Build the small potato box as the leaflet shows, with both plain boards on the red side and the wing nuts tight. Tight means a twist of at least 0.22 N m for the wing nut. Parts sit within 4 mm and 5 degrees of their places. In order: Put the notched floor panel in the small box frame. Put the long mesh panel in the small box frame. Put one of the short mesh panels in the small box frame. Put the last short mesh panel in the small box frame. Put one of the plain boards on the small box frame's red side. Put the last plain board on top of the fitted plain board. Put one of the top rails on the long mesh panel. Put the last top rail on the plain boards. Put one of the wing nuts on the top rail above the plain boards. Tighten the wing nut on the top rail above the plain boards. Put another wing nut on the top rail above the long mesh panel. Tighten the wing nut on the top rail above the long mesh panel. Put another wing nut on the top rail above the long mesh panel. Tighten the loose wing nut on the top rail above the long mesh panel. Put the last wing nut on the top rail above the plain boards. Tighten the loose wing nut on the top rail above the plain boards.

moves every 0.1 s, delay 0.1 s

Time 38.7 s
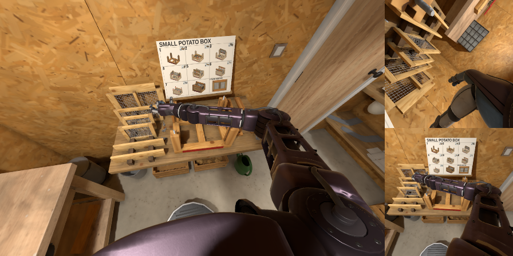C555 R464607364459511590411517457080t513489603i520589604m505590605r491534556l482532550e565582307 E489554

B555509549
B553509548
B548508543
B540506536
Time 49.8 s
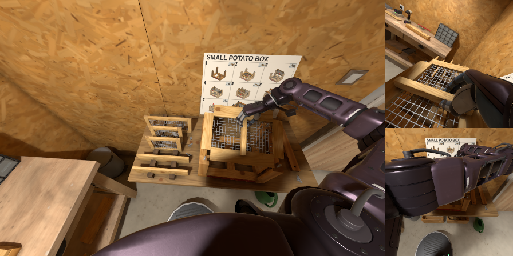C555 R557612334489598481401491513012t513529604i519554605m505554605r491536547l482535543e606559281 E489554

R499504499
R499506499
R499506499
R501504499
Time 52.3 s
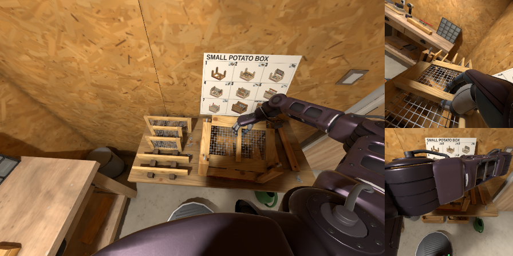C555 R557630334491598481401493512012t513529604i519553605m505554605r491536547l482535543e603564284 E489554

R498503500
R498503499
R498504499
R498504499
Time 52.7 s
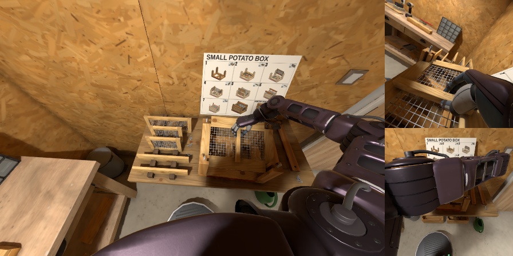C555 R557632334491598482401493512012t512529604i519553605m505554605r491536547l482535543e603565285 E489554

R497503499
R498503499
R499504499
R500504499
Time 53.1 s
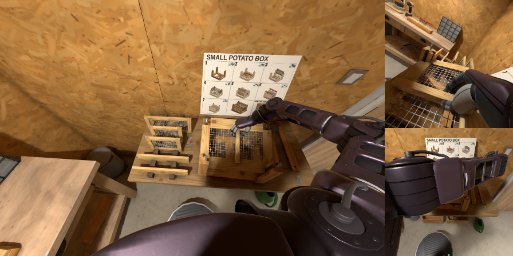C555 R556635334491598481401493512012t512529604i519553605m505554605r491536547l482535543e602566286 E489554

R501502499
R501502499
R500502499
R499503499
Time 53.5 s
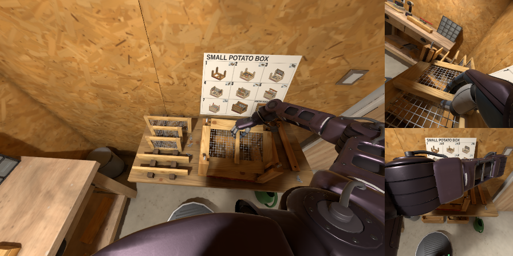C555 R557637334491598482401493513012t512529604i519553605m505554605r491536547l482535543e602567286 E489554

R498503499
R498503499
hold
hold
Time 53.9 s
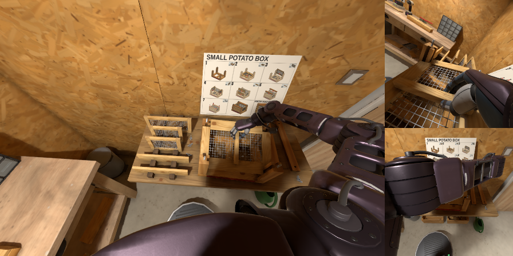C555 R557638335491598482401493513012t512529604i519553605m505554605r491536547l482535543e601568286 E489554

R499508499
R499519499500499499500
R499523499
R499523500500499499500
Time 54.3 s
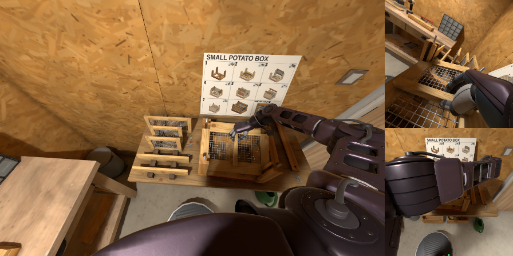C555 R557647335492598482401494512012t512529604i519553605m505554605r491536547l482535542e599571288 E489554

R499522500500499498500
R499521499e491509506
R499519500502500499500
R499517501504500498500
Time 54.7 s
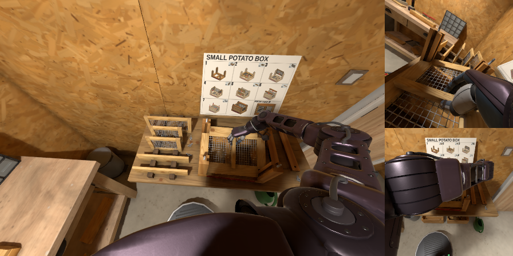C555 R557657335494598484401496511012t513529604i519553605m505554605r491536547l482535543e595576290 E489554

R499517500506500498500
R499516500508500498500
R499515500509500497500
R499514500509500497500
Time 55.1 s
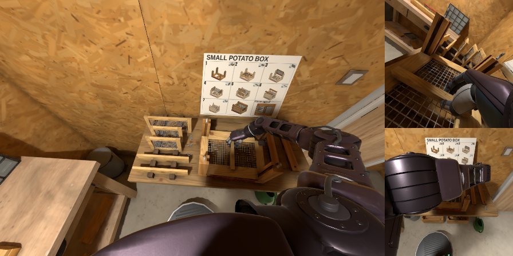C555 R557665336497600495401498511012t513529604i519553605m505553605r491536547l482535543e595580289 E489554

R499513500509500497500
R499512499508500498500
R499510499506500498500
R499507500505501498500
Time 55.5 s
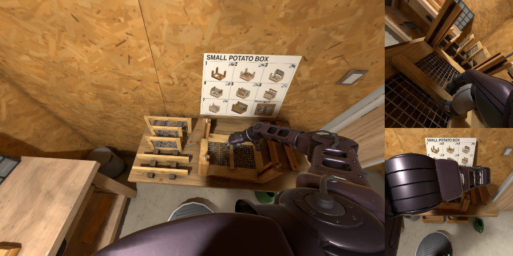C555 R557670337500600505401500511012t513528604i519553605m505553605r491536547l482535543e594583287 E489554

R500503500
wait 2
R499499499
hold
R499500499501500500500t502523490i499488496m499491496
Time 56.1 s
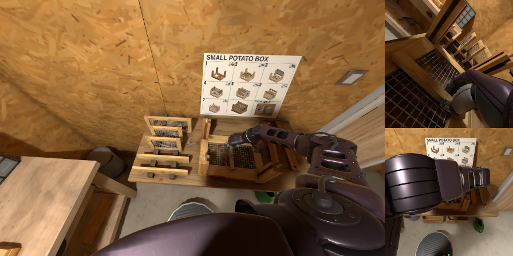C555 R557671337501600506401500511012t513528604i519553605m505553605r491536547l482535543e595583287 E489554

Rt500508498i500496499m500497499
Rt500499500i500501500m500501500
Rt500497500i500503500m500503500
Rt500495500i499505500m500505500
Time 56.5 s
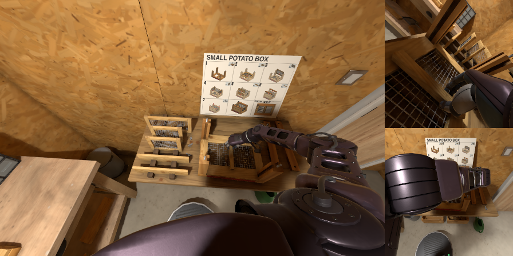C555 R557671337501600507401500511017t513525604i519555605m505556605r491536547l482535543e595583287 E489554

Rt500485500i500514500m500514500r500500501l500499503
Ri500511500m500510500r500498505
Rt500491500i501506500m500506500r500499504l501498505
Rl500500503
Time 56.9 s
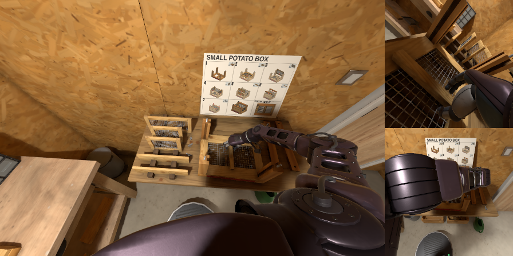C555 R557671337501600507401500511041t513513605i519566605m505566605r491534551l482534546e595583287 E489554

Rr501499503l500500503
hold
Rr500499503
Rt500501500r500500502l501499502
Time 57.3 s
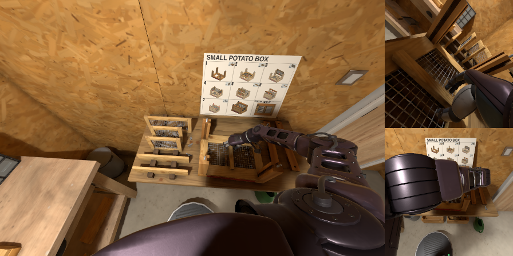C555 R557671337501600507401500511041t513512605i520566605m505566605r492533555l482533549e595583287 E489554

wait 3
R499499500
hold
hold
R499500500
hold
hold
R499484499
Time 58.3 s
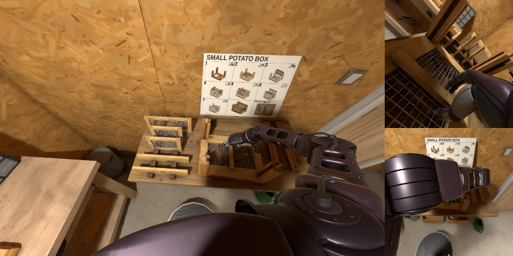C555 R557670337501600507401500511040t513513605i520566605m505566605r492534555l482533550e595583287 E489554

R499469499e514476498
R499460499
R499456499
R499455499
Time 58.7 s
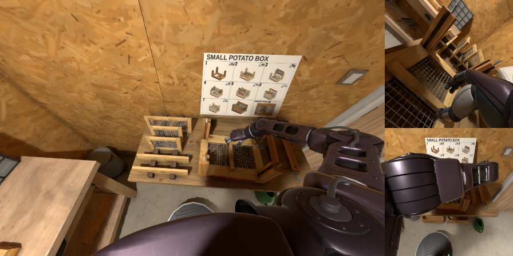C555 R557652337501600508401500511040t513513605i520566605m505566605r492534555l482533550e601572285 E489554

R498456500
R497455501
R494455502500502501500
R483458508502508503500
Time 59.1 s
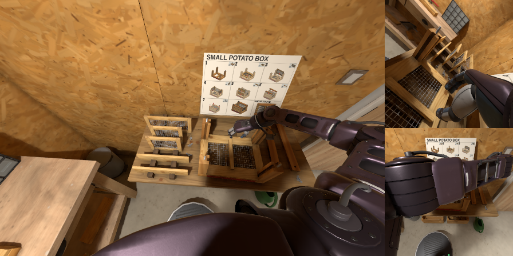C555 R556635338501600508401500513040t513513605i520566605m505566605r492534555l482533550e606563281 E489554

R469464515503514505500
R457470522504519506500
R451478525505522507500e490498518
R449481525506523508500
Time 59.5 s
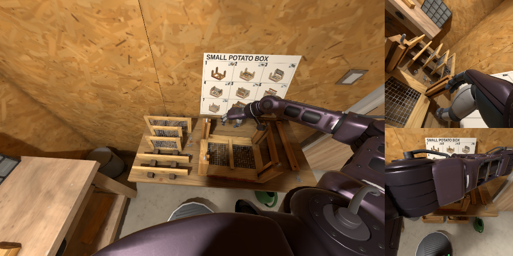C555 R540622347496599514408490538040t513513605i520566605m505566605r492534555l482533550e604561285 E489554

R449481524506522508500e483510522
R453482521505521507500
R457484520505520507500
R466487517505516506500
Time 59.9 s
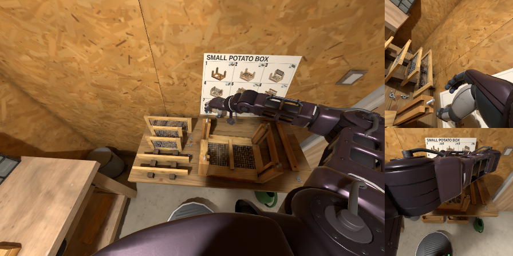C555 R520614357491597524426477563040t513513605i520566605m505566605r492534555l482533550e596566295 E489554

R476491511503512504500
R487495505502506502500
R495498501
hold
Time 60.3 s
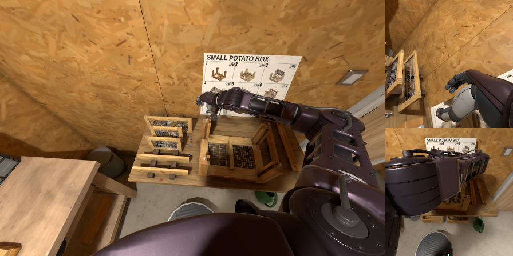C555 R513611361490595528434473570040t513513605i520566605m505566605r492534555l482533550e591570298 E489554

hold
hold
hold
R499501499
R499501498
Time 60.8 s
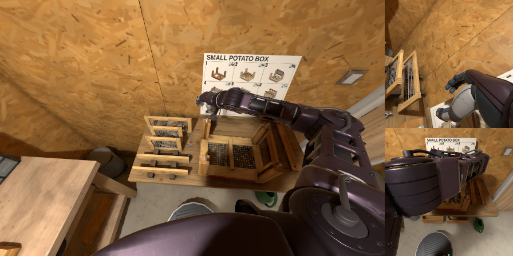C555 R514612361490595528434472570040t513513605i520566605m505566605r492534555l482533550e591570298 E489554

hold
hold
hold
B499506498
B498517493
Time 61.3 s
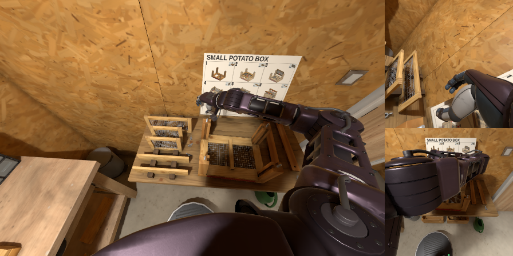C555 R513612360490595528434472570040t513513605i520566605m505566605r492534555l482533550e590570298 E489554

B496531487
R493498497 B495543482
B494553478
B494558476
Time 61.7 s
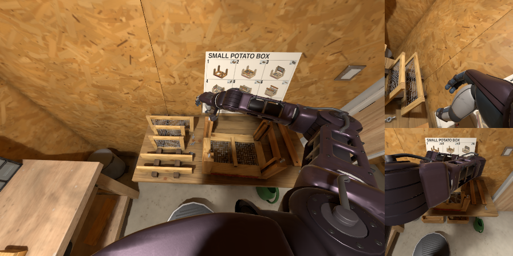C555 R512612360490595528434472570040t513513605i520566605m505566605r492534555l482533550e590570299 E489554

B494560475
B494557476
B494551479
B495541483
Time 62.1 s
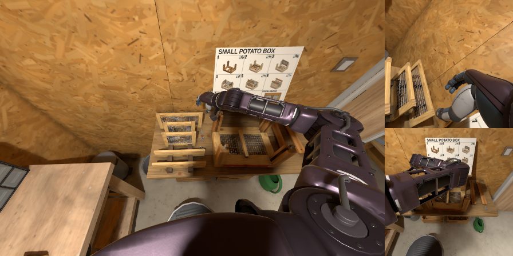C555 R514611361490595528434473570040t513513605i520566605m505566605r492534555l482533550e590570297 E489554

B496530487
B498516493
hold
hold
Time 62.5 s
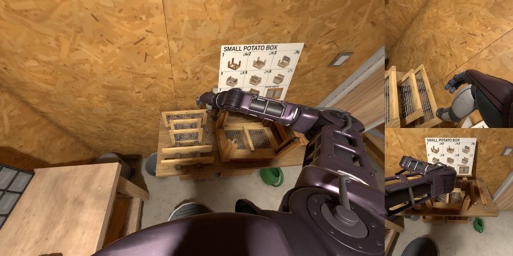C555 R514611361490595528434473570040t513513605i520566605m505566605r492534555l482533550e593570299 E489554

hold
hold
hold
hold
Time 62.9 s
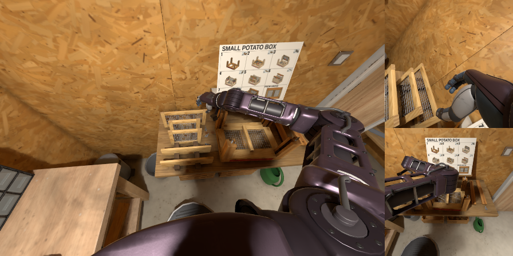C555 R513612360490595528434472570040t513513605i520566605m505566605r492534555l482533550e590570298 E489554

hold
hold
hold
hold
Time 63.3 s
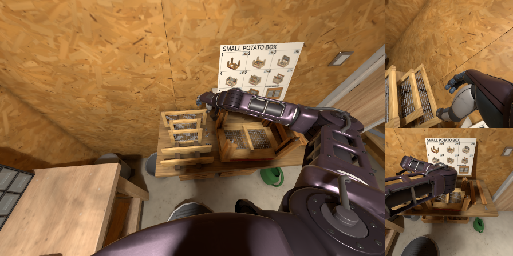C555 R513612361490595528434472570040t513513605i520566605m505566605r492534555l482533550e591570298 E489554

R491506506499505502500
R482514514497511505500
R474522522495516508500
R470526527495520509500
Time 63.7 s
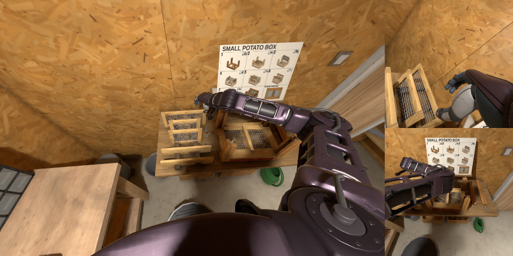C555 R507617366487596525446472580040t513513605i520566605m505566605r492534555l482533550e583577303 E489554

R467529529495522510500
R468528528495522510500
R472525524495520509500
R476520520496517507500
